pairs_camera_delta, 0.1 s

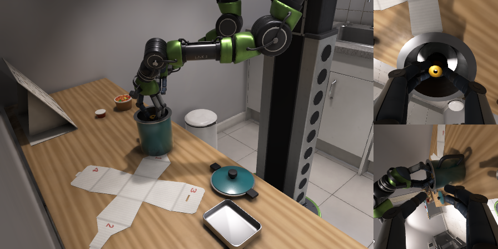R -111 -148 1136, -3 78 -63, 9 63 77, 34, tips 0 -26 145, 12 25 147, -12 25 146. L -120 -30 1017, 15 87 47, -84 -14 52, 22, tips 0 21 145, 12 -17 146, -12 -18 146. Base. Camera 1440, -7 -86 -51

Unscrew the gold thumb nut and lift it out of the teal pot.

R: position x=+0 y=+0 z=+0 grip=+1 thumb thumb_x=+0 thumb_y=+1 thumb_z=+0 index index_x=+0 index_y=+0 index_z=+0 middle middle_x=+0 middle_y=+0 middle_z=+0 | L: position x=+0 y=-1 z=-1 rotation rx=+1.2 ry=+20.7 rz=+12.1 grip=+5 thumb thumb_x=+0 thumb_y=+3 thumb_z=+0 index index_x=+0 index_y=-3 index_z=+0 middle middle_x=+0 middle_y=-3 middle_z=+0 | base forward=+0 left=+0 turn_left=+0.0
